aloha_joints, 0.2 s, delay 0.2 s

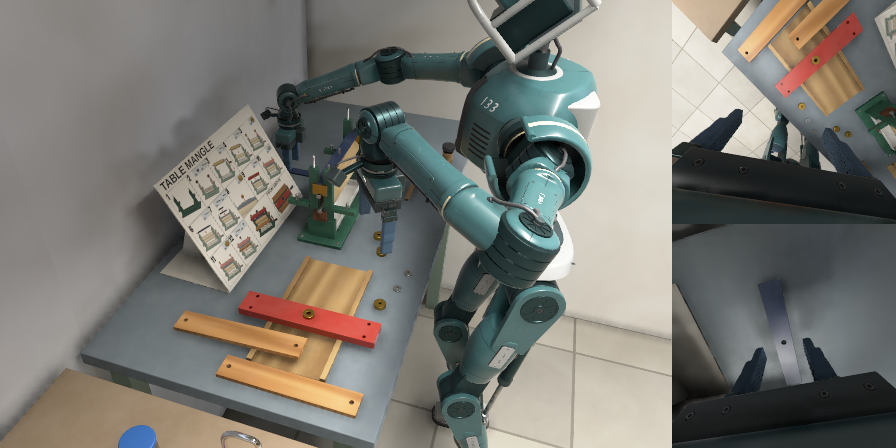R joints 76 37 -94 47 -90 74 26, 587 -366 36, -1 0 -100, -26 -97 1, 52. L joints 122 72 -101 126 -71 100 -106, 337 291 305, 1 0 -100, 34 -94 0, 110. Torso joints 479. Base. Camera 350 1136 952, 5 -79 -61, -100 -7 0
[2.132, 1.259, -1.758, 2.190, -1.235, 1.751, -1.850, 1.00, 1.325, 0.645, -1.636, 0.828, -1.576, 1.288, 0.451, 0.47, 0.479, 0.000, 0.000, 0.000]

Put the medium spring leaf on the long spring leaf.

[2.132, 1.258, -1.758, 2.189, -1.235, 1.751, -1.850, 1.00, 1.310, 0.633, -1.636, 0.808, -1.577, 1.273, 0.441, 0.36, 0.479, 0.000, 0.000, 0.000]
